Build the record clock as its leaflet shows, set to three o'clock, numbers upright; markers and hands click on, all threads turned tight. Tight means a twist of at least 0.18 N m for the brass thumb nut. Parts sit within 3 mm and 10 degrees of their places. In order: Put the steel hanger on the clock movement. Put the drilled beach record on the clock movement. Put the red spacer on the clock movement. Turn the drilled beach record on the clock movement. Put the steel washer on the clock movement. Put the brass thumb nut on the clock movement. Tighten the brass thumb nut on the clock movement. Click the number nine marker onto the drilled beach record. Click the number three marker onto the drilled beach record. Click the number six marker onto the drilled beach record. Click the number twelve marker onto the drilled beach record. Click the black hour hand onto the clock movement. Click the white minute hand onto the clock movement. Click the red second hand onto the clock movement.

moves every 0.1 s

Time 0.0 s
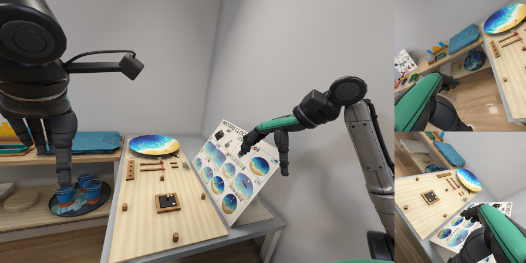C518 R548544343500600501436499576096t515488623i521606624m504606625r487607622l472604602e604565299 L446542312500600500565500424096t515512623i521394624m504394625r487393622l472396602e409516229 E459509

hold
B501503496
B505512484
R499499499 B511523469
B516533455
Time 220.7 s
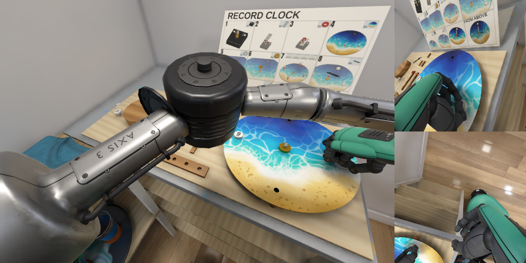C545 R600564248439541568528591470014t515532625i521562626m504562626r488561622l472564609e595548146 L571585301500600501542501409000t518458602i519445603m507456564r490459557l479460552e499531293 E523532

L501491497t499512505i498490505m500502504r500502503l500500503
L499478498499501500500t499517504i498485504m500500506r500500505l500501503
L494468501500503500500t499513502m500500506r500500505l500501506
L479473507500510500500t500508501i499494500m500499506
L464484514500517500500t500503500e455485534
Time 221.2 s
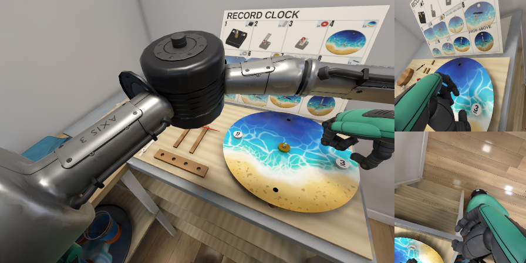C545 R600564248439540568527591470014t515532625i521562626m504562626r488561622l472564609e595548146 L565574302500600500532500405018t517476607i517430608m507457573r490460564l478461559e494526298 E523532

L455492519500522500500r500500502e442481536
L451497519500524501500e435479531
L449499518500524501500e431486525
L450500518499524501500e428495519
L450500518499524500500e425502512
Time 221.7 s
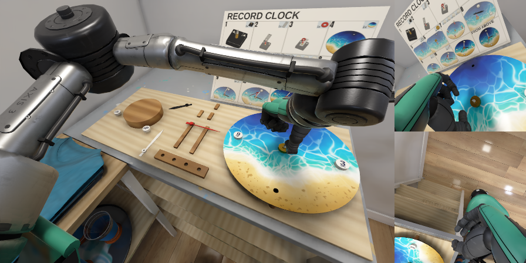C545 R600564248439541568527591470014t515532625i521562626m504562626r488561622l472564609e595548146 L541573311500600500492500400018t517476606i517430608m507457574r490460566l478461560e458518313 E523532

L450500518500524500500e422509505
L450500518500524500500e421514496
L450499519500524501500e421513486
L450499519500524501500e423514477
L450500519500524500500e428514468
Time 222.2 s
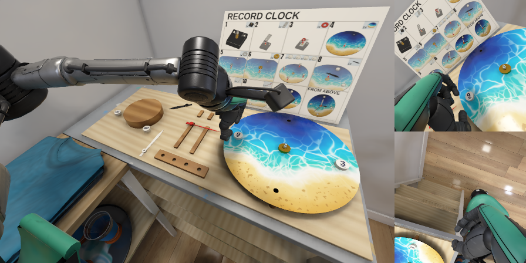C545 R600564248439541568527591470014t515532625i521562626m504562626r488561622l472564609e595548146 L511573322500600500444500417018t517477606i517430608m507457574r490460566l478461560e416524309 E523532

L450501519500524500500e436514462
L449499519500524500500e445513458
L449500519500524500500e455513458
L450499520500525500500
L450500519501525501500
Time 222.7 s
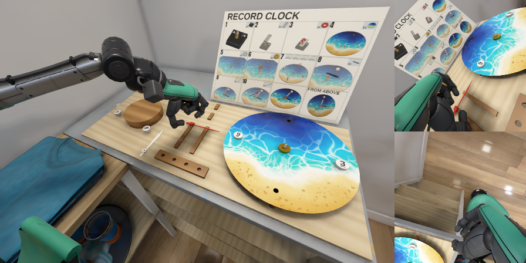C545 R600565248439541568528591470014t515532625i521562626m504562626r488561622l472564609e595548146 L484573332500600500413500451018t517477606i517430608m507457574r490460566l478461560e388531288 E523532

L450501519501524501500
L450500519500524500500
L450501518500525501500
L453504518500524501500
L459508516500521501500
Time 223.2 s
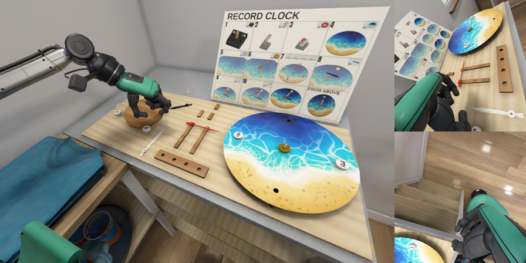C545 R600565248439541568528591470014t515532625i521562626m504562626r488561622l472564609e595548146 L458574342501600501400501493018t517477606i517430608m507457574r490460566l478461560e382533279 E523532

L469513511500516501500
L480517507499511501500
L488518505499507501500
L492516503500504501500
L496509501
